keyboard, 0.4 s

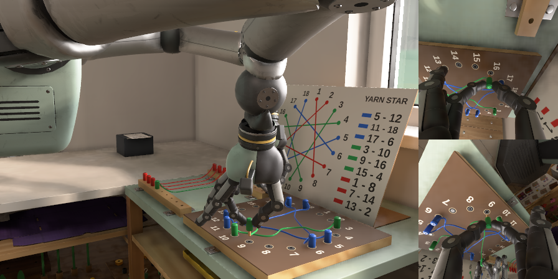R 71 248 636, -2 96 27, -98 -7 17, 7, tips 0 -12 144, 23 85 143, 0 12 146, -23 78 145. L 139 248 830, 6 96 -27, 87 8 48, 7, tips 0 15 144, 23 -79 145, 0 -10 146, -23 -86 142. Base. Camera 313, 0 17 99, 100 0 0

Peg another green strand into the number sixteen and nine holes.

R> a1 f8 s2 x7 L> d2 f9 x7
